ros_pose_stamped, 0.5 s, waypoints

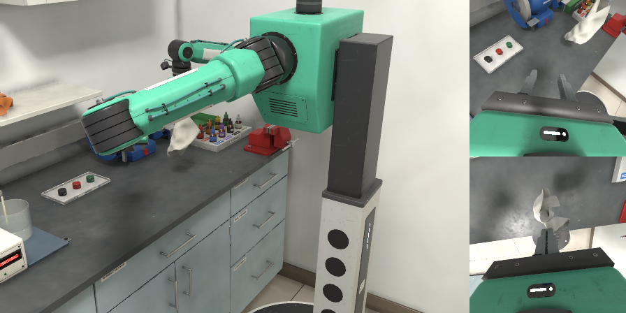R 548 -54 285, 0 1 -100, 0 -100 -1, 2. L 521 235 245, 44 -63 -64, -82 -57 -1, 45. Base. Camera -520 1298 832, 49 -78 -39, -85 -53 1
right_pose: {position: {x: 0.5476, y: -0.0536, z: 0.2849}, orientation: {x: -1.000, y: -0.001, z: 0.000, w: 0.004}}
right_gripper: {position: 0.0021}
left_pose: {position: {x: 0.5212, y: 0.2346, z: 0.2453}, orientation: {x: 0.801, y: -0.425, z: 0.376, w: 0.191}}
left_gripper: {position: 0.0447}
base: {forward: 0.0000, left: 0.0000, turn_left: 0.000}

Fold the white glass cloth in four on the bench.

right_pose: {position: {x: 0.5676, y: -0.0162, z: 0.3487}, orientation: {x: -1.000, y: -0.002, z: 0.000, w: 0.003}}
right_gripper: {position: 0.0000}
left_pose: {position: {x: 0.5064, y: 0.2038, z: 0.2514}, orientation: {x: 0.810, y: -0.386, z: 0.400, w: 0.186}}
base: {forward: 0.0000, left: -0.0001, turn_left: 0.000}
